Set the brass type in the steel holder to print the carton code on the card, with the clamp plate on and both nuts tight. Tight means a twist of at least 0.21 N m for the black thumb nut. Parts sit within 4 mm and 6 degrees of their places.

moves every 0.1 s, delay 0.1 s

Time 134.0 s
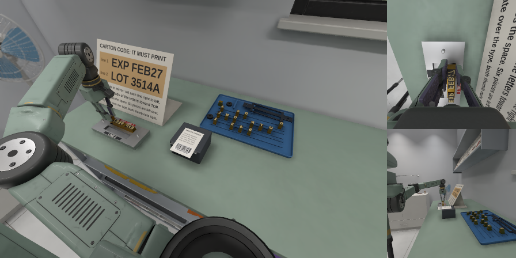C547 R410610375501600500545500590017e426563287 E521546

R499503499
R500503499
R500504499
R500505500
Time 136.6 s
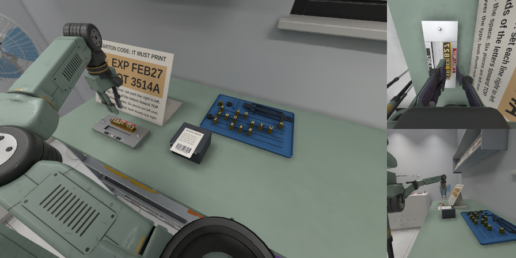C547 R425596372500600500545500590024e427556284 E521546

R564497491
R564499493
R566500496500500499500
R565500500
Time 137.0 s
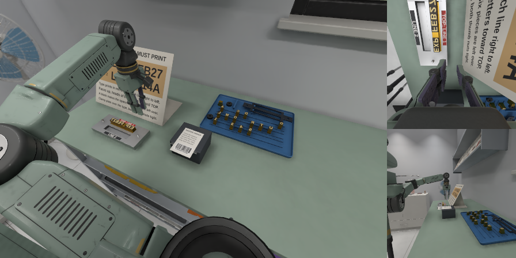C547 R451595368499600500545500590024e427554283 E521546

R566501503
R564501506
R564503510
R563505514
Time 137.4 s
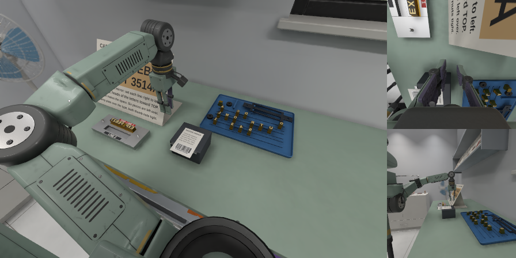C547 R478595370500600500544500590024e432552291 E521546

R562510517
R562514520
R561519523
R559521524
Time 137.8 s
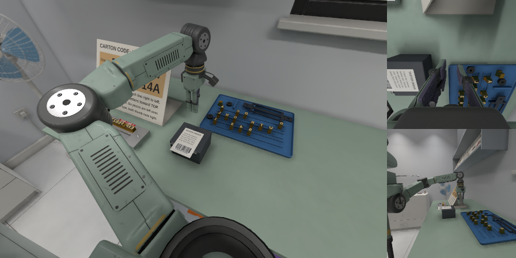C547 R504600377500600500544500590024e444551307 E521546

R553522522
R543520519
R531516514
R520512509
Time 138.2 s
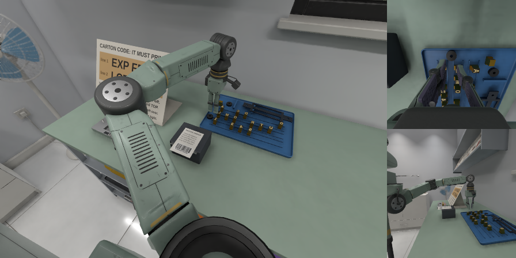C547 R525608385500600499544501590024e460555321 E521546

R510508505
R504503503
hold
hold
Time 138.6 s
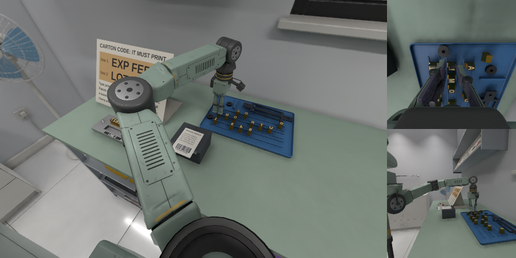C547 R529611387500600500544500590024e465557324 E521546

R499500500500499500500
hold
hold
hold
R500505500
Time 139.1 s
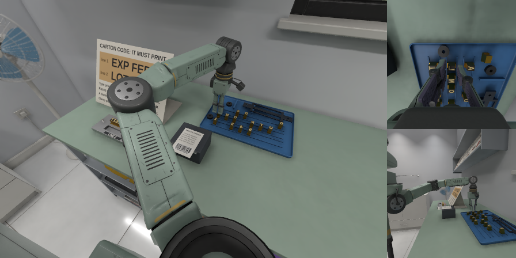C547 R529611387500600500544500590024e465557324 E521546

R500509500
R500511500
R500508500
R500506500
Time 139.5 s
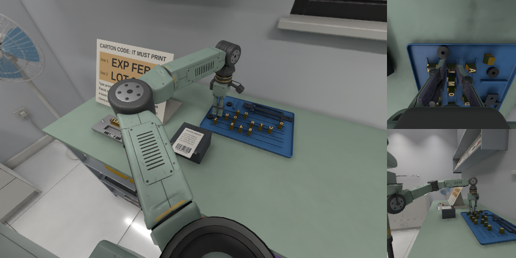C547 R529614387500600500544500590024e464558324 E521546

R500503500500500500490
hold
hold
hold
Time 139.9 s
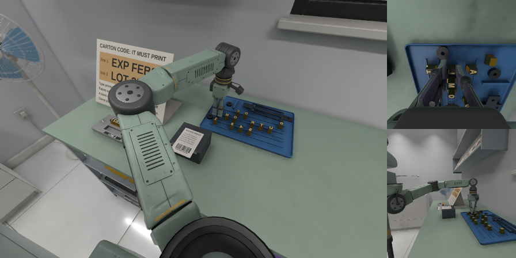C547 R529615387500600500544500590018e464559324 E521546

hold
R500500500500500500494
R500499500
R500489500
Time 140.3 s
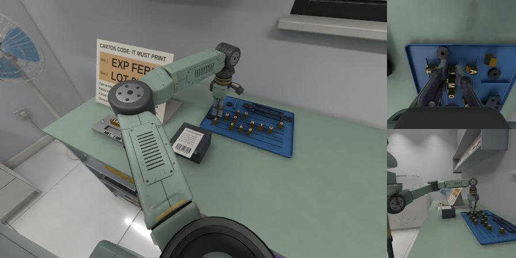C547 R529615387500600500544500590017e464559324 E521546

R500479500
R500475500
R499477500
R493482498
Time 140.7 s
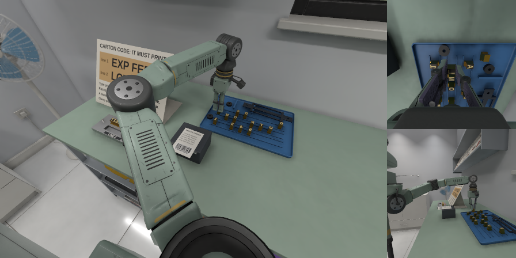C547 R529607387500600500544500590017e465556324 E521546

R484486495
R471491490
R460496486
R449499483
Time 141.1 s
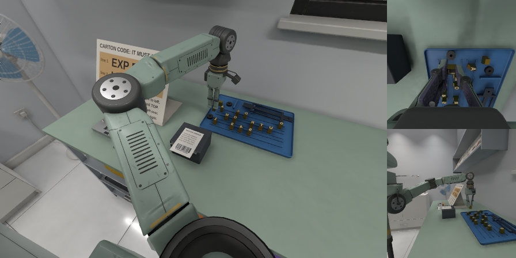C547 R520602384500600500544500590017e460553320 E521546

R444500481
R442500480
R443500480499501500500
R443500480
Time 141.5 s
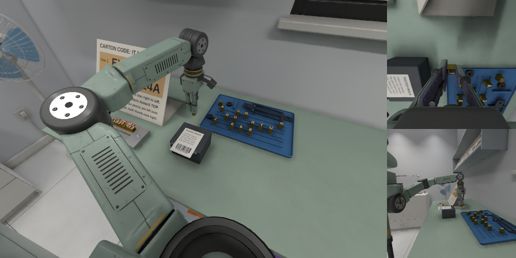C547 R497602376500600501544499590017e444553307 E521546

R443500481
R442500481
R442500480
R443500480
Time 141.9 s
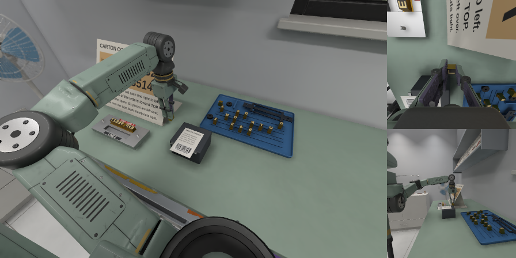C547 R473602368501600500544500590017e431555292 E521546

R443501481
R442502481
R444504480
R450505482500500501500
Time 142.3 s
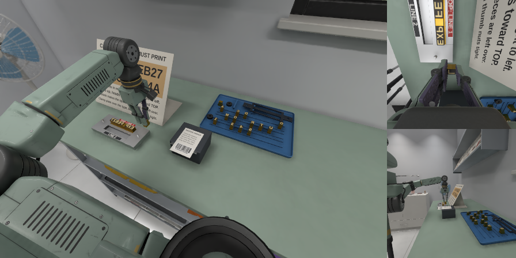C547 R449603360501600500544500590017e423558277 E521546

R457505486
R469505490
R480504493
R490502496
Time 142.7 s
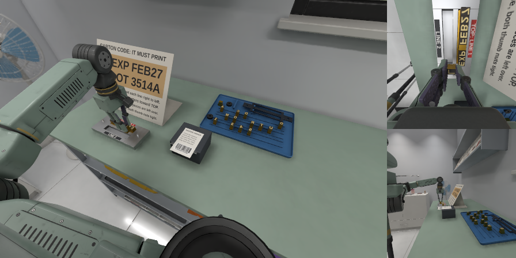C547 R433605355500600500545500590017e420560267 E521546

hold
R500500500
hold
R500500500
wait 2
R501504500
R501509499
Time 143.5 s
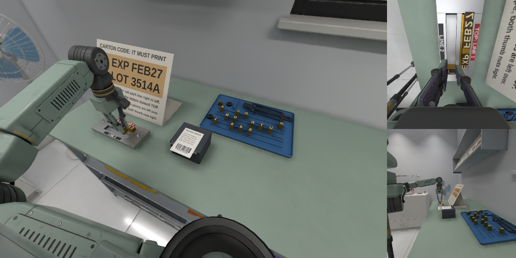C547 R431606354500600500545500590017e419560266 E521546

R501511499
R500510500
R500508500
R500506500
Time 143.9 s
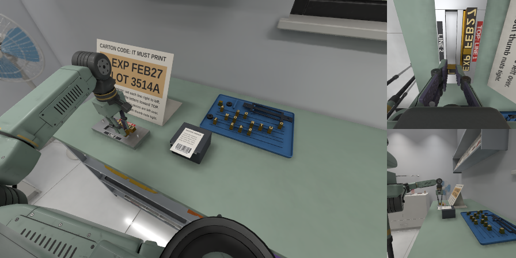C547 R431610354500600500545500590017e419562265 E521546

R500503499
R499503499
R499504499
R500505500
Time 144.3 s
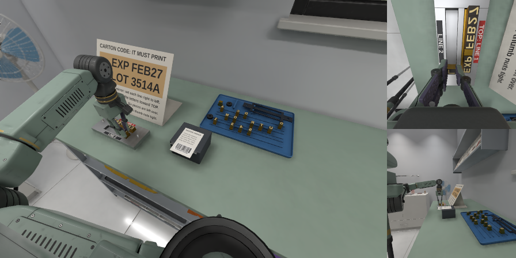C547 R431611354500600500544500590017e419563265 E521546

R501504500
R501504500
R502503500
R502502501
